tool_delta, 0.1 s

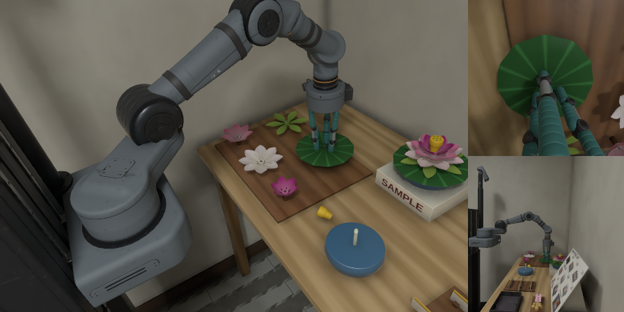R 173 652 818, 0 100 0, -40 0 -92, 34. Base. Camera 699, -10 62 78, 99 15 0

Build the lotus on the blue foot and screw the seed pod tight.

R500499503499500500480
